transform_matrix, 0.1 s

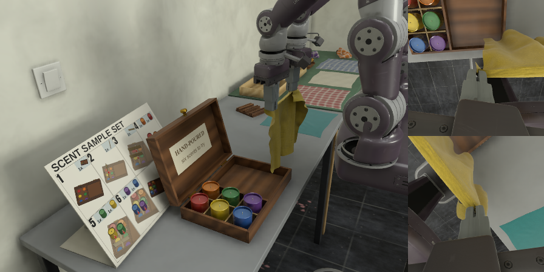R 325 -43 296, 1 3 -100, 91 -40 0, 2. L 322 134 296, 0 -3 -100, -24 -97 2, 3. Base. Camera -6 961 650, 50 -74 -45, -84 -53 -6
right matrix: 0.404 0.915 0.009 0.325 0.914 -0.404 0.029 -0.043 0.030 -0.004 -1.000 0.296; gripper: 0.002
left matrix: 0.972 -0.236 0.004 0.322 -0.235 -0.972 -0.025 0.134 0.010 0.024 -1.000 0.296; gripper: 0.003
base: 0.000 0.000 0.000

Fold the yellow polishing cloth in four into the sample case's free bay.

right matrix: 0.401 0.916 0.005 0.325 0.916 -0.401 0.006 -0.047 0.007 0.002 -1.000 0.294; gripper: 0.000
left matrix: 0.972 -0.236 0.002 0.323 -0.236 -0.972 -0.005 0.138 0.003 0.004 -1.000 0.296; gripper: 0.004
